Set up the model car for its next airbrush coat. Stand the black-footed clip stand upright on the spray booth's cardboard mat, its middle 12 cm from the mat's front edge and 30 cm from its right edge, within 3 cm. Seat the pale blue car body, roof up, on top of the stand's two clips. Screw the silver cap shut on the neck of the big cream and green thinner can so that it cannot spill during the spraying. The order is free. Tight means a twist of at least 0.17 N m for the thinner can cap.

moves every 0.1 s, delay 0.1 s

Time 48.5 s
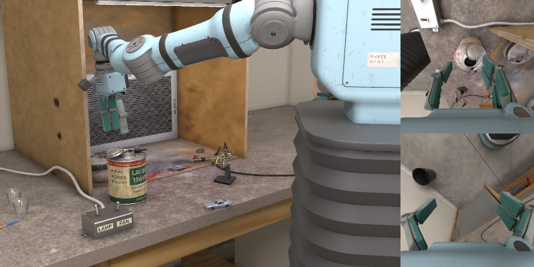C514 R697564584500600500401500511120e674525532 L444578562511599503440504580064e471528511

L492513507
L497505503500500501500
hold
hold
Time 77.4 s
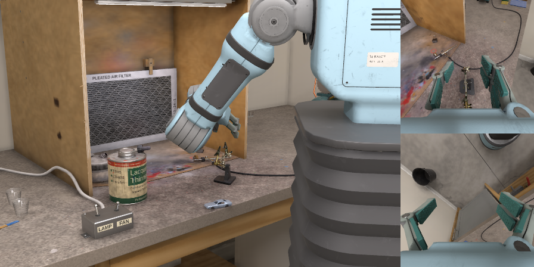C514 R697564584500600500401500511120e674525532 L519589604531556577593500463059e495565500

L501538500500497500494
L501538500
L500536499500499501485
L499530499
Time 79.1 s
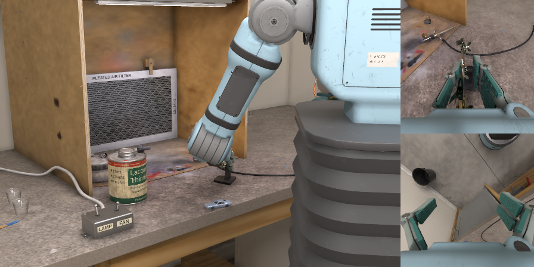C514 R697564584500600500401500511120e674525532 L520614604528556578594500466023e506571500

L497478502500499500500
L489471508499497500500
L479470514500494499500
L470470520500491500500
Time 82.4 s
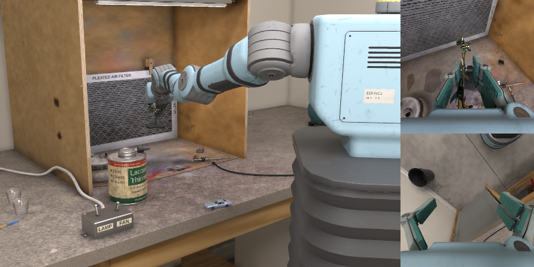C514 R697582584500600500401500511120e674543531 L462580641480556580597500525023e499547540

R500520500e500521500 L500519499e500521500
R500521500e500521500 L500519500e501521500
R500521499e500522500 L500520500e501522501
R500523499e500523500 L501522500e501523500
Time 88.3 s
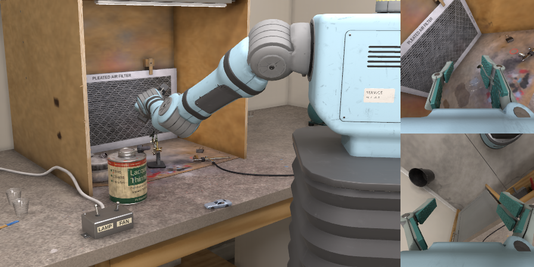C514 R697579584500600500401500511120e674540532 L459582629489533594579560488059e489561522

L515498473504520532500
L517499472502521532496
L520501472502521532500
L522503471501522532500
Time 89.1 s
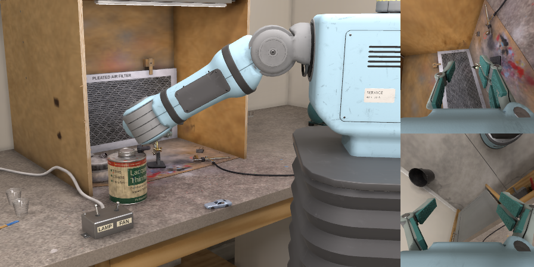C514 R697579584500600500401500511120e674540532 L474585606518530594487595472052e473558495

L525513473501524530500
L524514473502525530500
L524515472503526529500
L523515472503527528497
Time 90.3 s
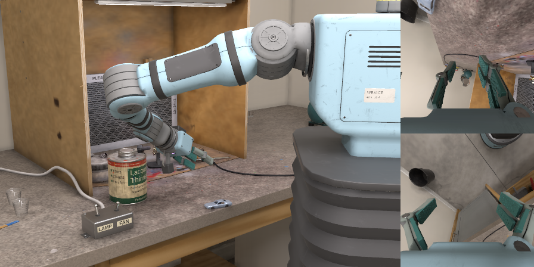C514 R697579584500600500401500511120e674540532 L500605570556557560420517558049e464541485

L516518462512532518500
L515517462513532517500
L513515465512530515500
L511512470510524511500
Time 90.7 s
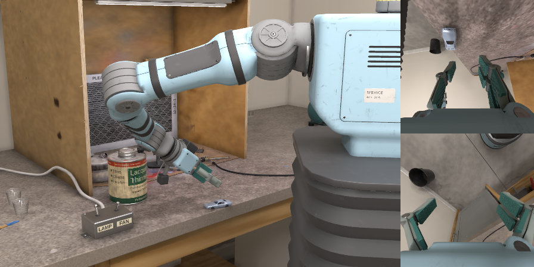C514 R697579584500600500401500511120e674540532 L507612556564563545452487587049e464540483

L507507481506515507500
L502502492
hold
L500500500499501500500
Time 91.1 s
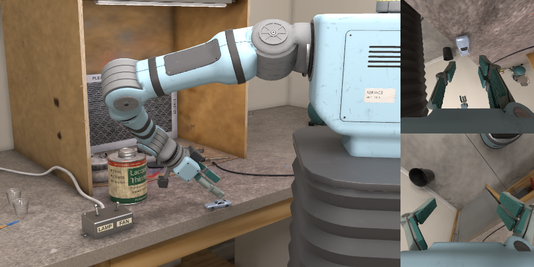C514 R697579584500600500401500511120e674540532 L509615549566565538469476592049e463538483

hold
hold
L500508499500496500496
L501517500500493500491
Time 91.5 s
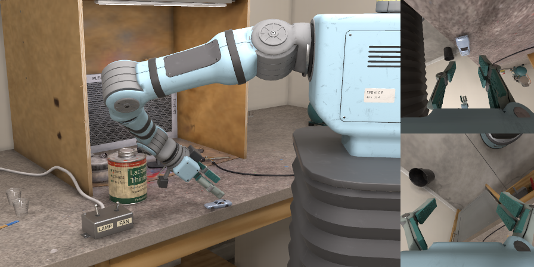C514 R697579584500600500401500511120e674540532 L509615549566565538470477593049e464539482

L501520500
L501518500
L500511500
L500504500
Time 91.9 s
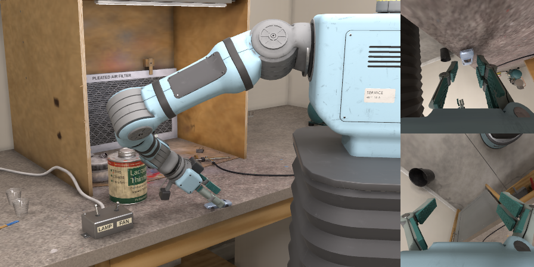C514 R697579584500600500401500511120e674540532 L510623549564565541465477591040e469553476

hold
L500500500500499500481
hold
hold
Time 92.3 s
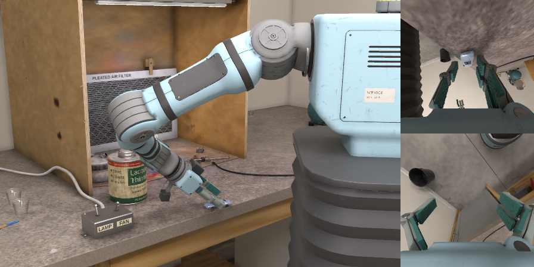C514 R697579584500600500401500511120e674540532 L510624550563565542464477590035e469553475

hold
hold
hold
L499489503500500500495
L497480508500498501500
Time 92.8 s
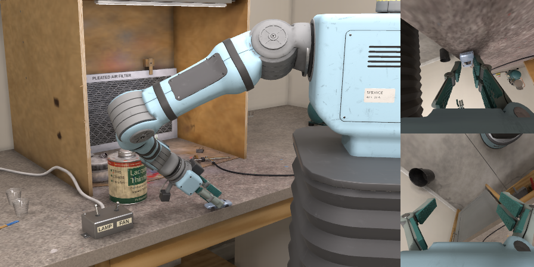C514 R697579584500600500401500511120e674540532 L510623550563565542464477590025e469553475

L491482521499493501500
L486488536499487501500
L482490545499484502500
L479488548499482502500
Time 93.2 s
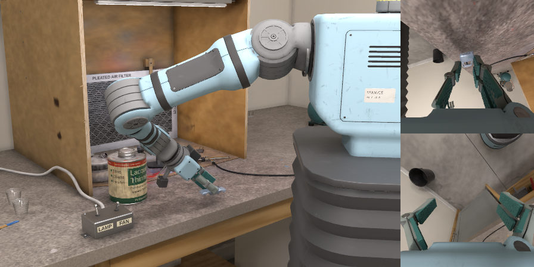C514 R697579584500600500401500511120e674540532 L505616560557567548454478586025e466547480

L477484547499480502500
L476480545500480502500
L475476541501481502500
L475473539501481501500
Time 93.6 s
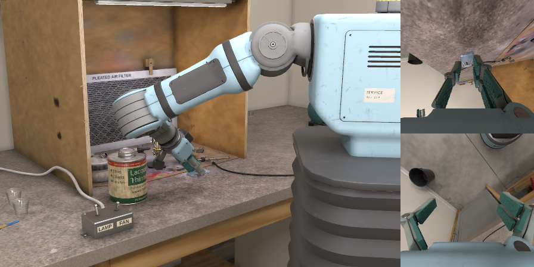C514 R697579584500600500401500511120e674540532 L496609579542569559434479572025e469553486

L474470538501481501500
L474470537501482501500
L474472538502482501500
L474474540502481501500
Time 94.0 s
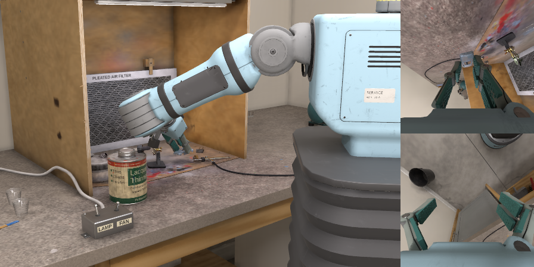C514 R697579584500600500401500511120e674540532 L485597594526570567418479554025e471555494

L472477543502481501500
L472482545502481500500
L474488546503482501500
L475492547503482501500
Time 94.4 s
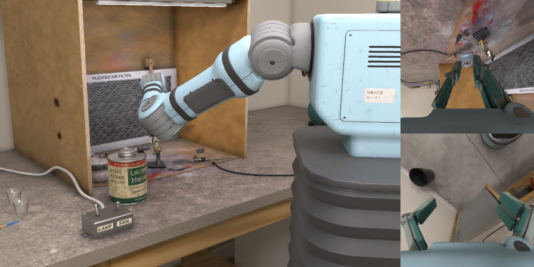C514 R697579584500600500401500511120e674540532 L474589612509569572408479532025e479559510

L477495546503483501500
L480498542503484502500
L484503533503488502500
L490507521502492502500
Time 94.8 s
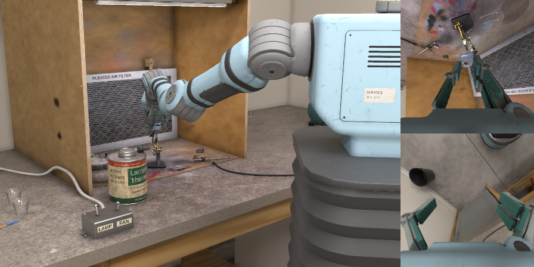C514 R697579584500600500401500511120e674541532 L464588632493566575403478510025e494551534

L496505510501495502500
hold
hold
hold
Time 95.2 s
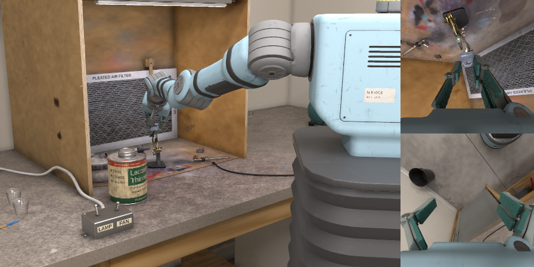C514 R697579584500600500401500511120e674540532 L463590634489565575403477506025e497548537

L500505500
L500509500
L500509500500498500500
L500507500500497500500
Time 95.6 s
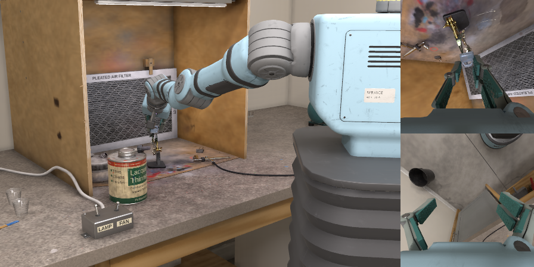C514 R697579584500600500401500511120e674540532 L463592634488565575403477505025e497548538

L501505500500494500500
L501503500500492500500
L501501500500491500500
L501500500500492500500
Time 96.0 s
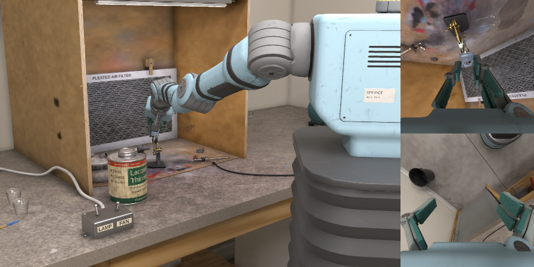C514 R697579584500600500401500511120e674540532 L463594634482565574403477497025e499551538

L502500500500492500500
L501501500500493500500
L501501500500495500500
L500500500
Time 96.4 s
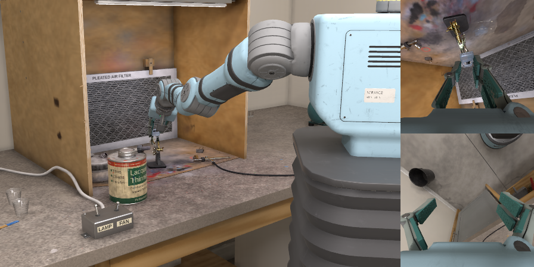C514 R697579584500600500401500511120e674540532 L464594634474565571404477486025e501553537

hold
hold
L500500500500500500514
L500500500500500500504
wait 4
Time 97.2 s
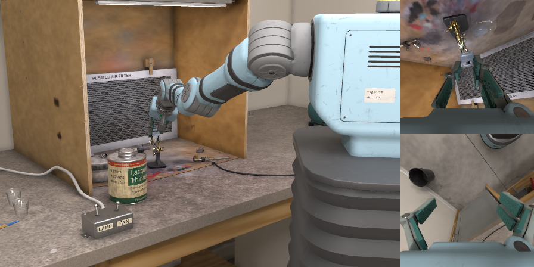C514 R697579584500600500401500511120e674540532 L464594634474565571404477485025e501553538

hold
hold
L500499500500500500515
hold
hold
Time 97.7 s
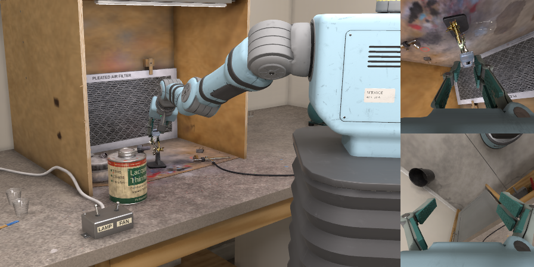C514 R697579584500600500401500511120e674540532 L464594634474565571404477485033e501553538

hold
hold
hold
L501496498500500500508
L502488495
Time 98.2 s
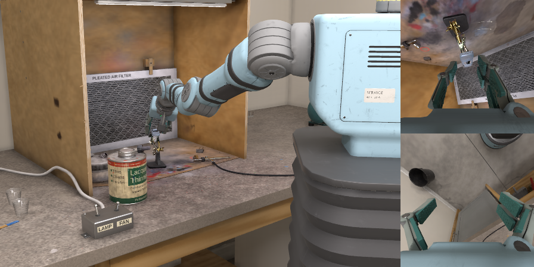C514 R697579584500600500401500511120e674540532 L464594634474565571404477485045e501553538

L503482490500500500510
L505480483
L507478477500500500504
L509477472
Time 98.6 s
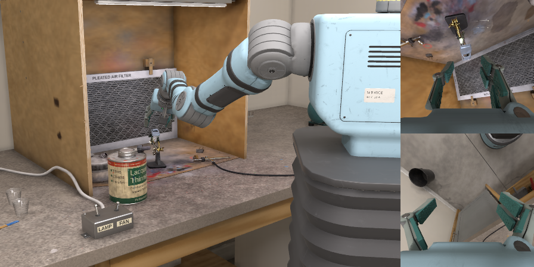C514 R697579584500600500401500511120e674540532 L466587629473565571404477485060e498558532

L510479473
L509484478500501499500
L506490486
L502496494
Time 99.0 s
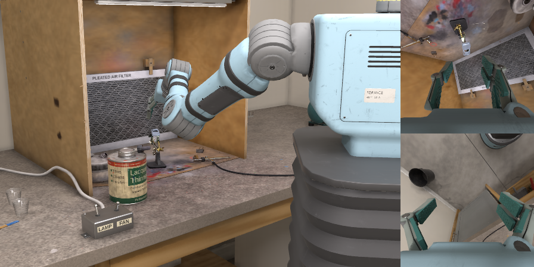C514 R697579584500600500401500511120e674540532 L470578619473565571404476485062e491563522

L500499499499501500503
hold
hold
hold
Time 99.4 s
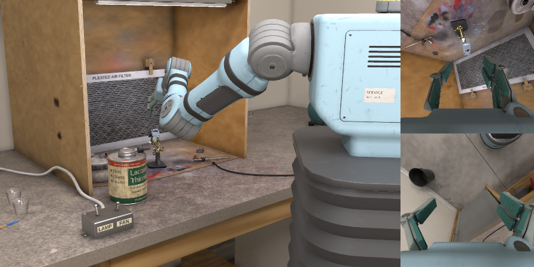C514 R697579584500600500401500511120e674540532 L470578618474565571404476486065e490563521

hold
hold
hold
hold
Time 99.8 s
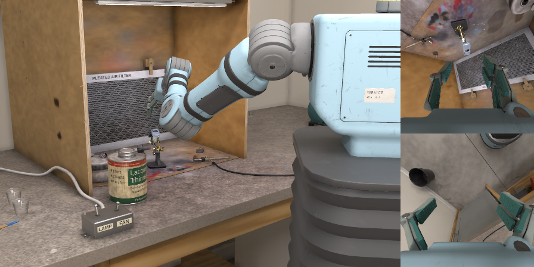C514 R697579584500600500401500511120e674540532 L470578618474565571404476486065e490563521

hold
hold
hold
hold
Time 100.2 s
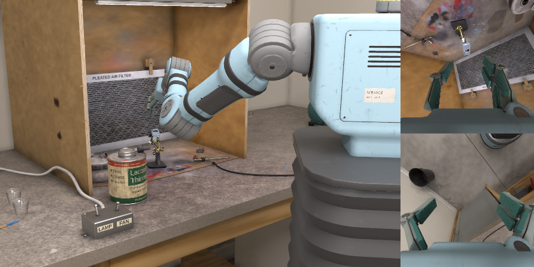C514 R697579584500600500401500511120e674540532 L470578618474565571404476486065e490563521

done
